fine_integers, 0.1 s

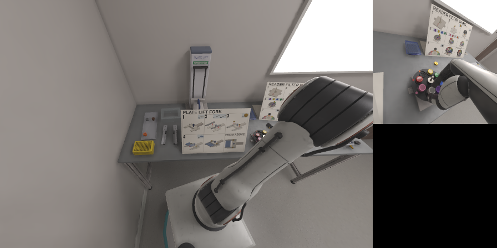R 280 -518 72, 15 9 -98, 48 -88 0, 8, tips 22 47 177, 22 88 178, 10 64 89, -14 61 79, -31 59 73. Base. Camera 14 130 767, 62 -20 -76, -31 -95 0
28038,-51793,7230,-29869,-7708,-2588,751,2249,4688,17652,2227,8769,17805,971,6369,8904,-1431,6064,7950,-3110,5927,7259,0,0,0

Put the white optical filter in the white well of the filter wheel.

28051,-51788,6749,-29867,-7711,-2585,0,2365,5596,17429,2376,7884,17503,967,6371,8896,-1479,6054,7967,-3040,5899,7295,7,13,0
